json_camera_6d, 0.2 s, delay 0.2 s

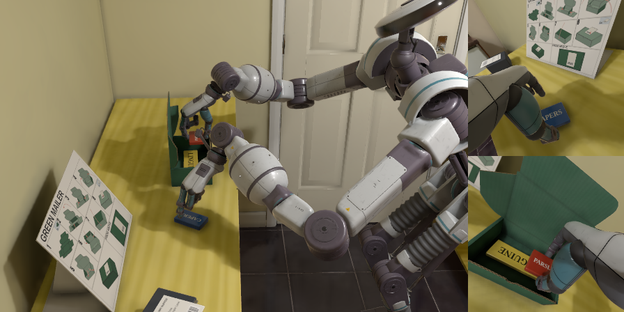R -144 -79 2019, 1 86 52, -100 4 -6, 31, tips 21 22 153, 22 91 155, 9 56 78. L -142 155 1723, -21 76 61, 48 -46 75, 56, tips 21 -6 154, 22 -110 155, 8 -54 93. Base. Camera 1902, -1 -85 -52
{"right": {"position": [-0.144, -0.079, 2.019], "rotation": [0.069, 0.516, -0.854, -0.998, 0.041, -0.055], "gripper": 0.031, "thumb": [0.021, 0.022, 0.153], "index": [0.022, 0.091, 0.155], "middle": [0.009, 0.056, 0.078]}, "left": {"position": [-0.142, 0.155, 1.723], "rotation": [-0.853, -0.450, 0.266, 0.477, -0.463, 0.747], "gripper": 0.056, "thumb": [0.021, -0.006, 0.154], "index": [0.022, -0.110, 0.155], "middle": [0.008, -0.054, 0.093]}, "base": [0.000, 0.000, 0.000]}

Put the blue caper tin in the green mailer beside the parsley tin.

{"right": {"position": [-0.153, -0.057, 2.031], "rotation": [0.066, 0.516, -0.854, -0.998, 0.040, -0.053], "gripper": 0.016, "thumb": [0.023, 0.037, 0.151], "index": [0.024, 0.076, 0.152], "middle": [0.009, 0.056, 0.078]}, "left": {"position": [-0.139, 0.185, 1.738], "rotation": [-0.853, -0.450, 0.266, 0.477, -0.463, 0.747], "gripper": 0.050, "thumb": [0.021, -0.010, 0.154], "index": [0.022, -0.106, 0.155], "middle": [0.008, -0.055, 0.093]}, "base": [0.000, 0.000, 0.000]}
